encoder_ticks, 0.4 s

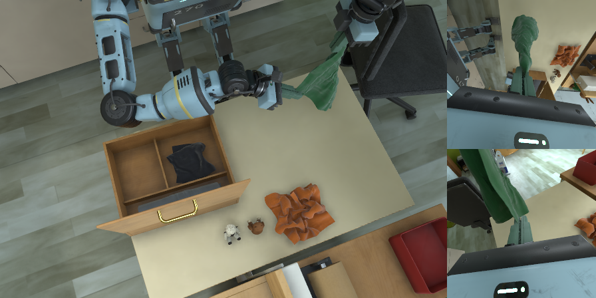R joints 97 17 -71 107 62 -48 15, 485 141 1018, 26 83 -49, 96 -30 -1, 2. L joints 157 44 -102 92 129 -98 132, 470 217 1192, -3 -20 -98, 99 -15 0, 2. Torso joints 403. Base. Camera 902 -242 2017, -31 13 -94, 35 94 1
3156,2244,1243,3268,2751,1500,2221,2,3837,2550,892,3094,3513,933,3550,2,403,0,0,2048

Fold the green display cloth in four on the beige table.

3194,2262,1248,3301,2822,1435,2216,0,3830,2574,923,3130,3520,914,3394,0,404,0,0,2048
